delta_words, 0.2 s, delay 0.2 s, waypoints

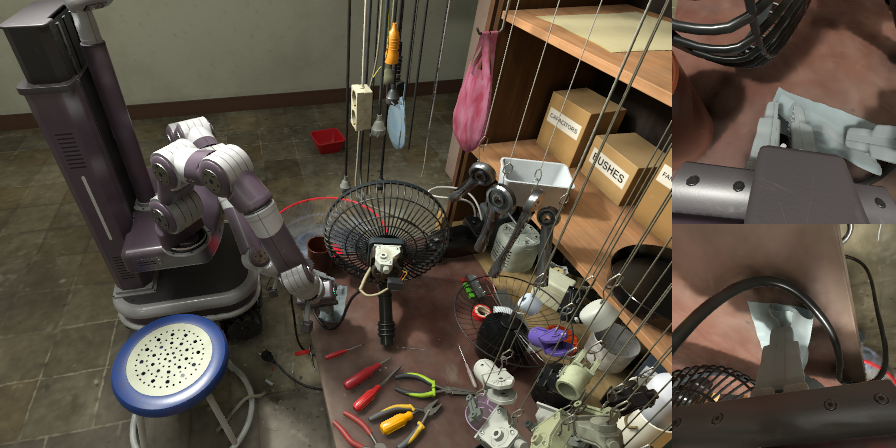R -16 889 723, 31 89 33, -95 31 4, 0. L -17 888 805, 84 54 7, 8 1 -100, 13. Camera 915, 0 64 77, 100 0 0

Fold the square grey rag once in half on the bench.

R right 10 down 1 near 1 cw 1 open 1 L right 11 tipaway 0
